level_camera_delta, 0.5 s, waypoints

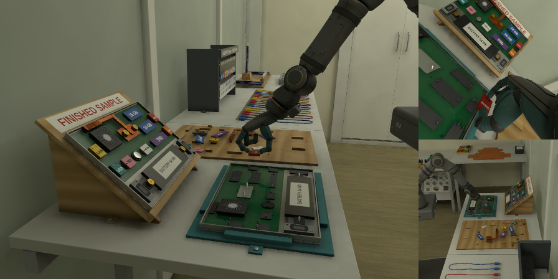R 115 307 860, 0 100 -6, -97 1 24, 15, tips 14 20 91, 15 57 92, 5 38 53. Base. Camera 1124, 0 30 95, 100 1 0

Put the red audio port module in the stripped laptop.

R496520490500500500485t501509497i502489496m500500500 B500500500
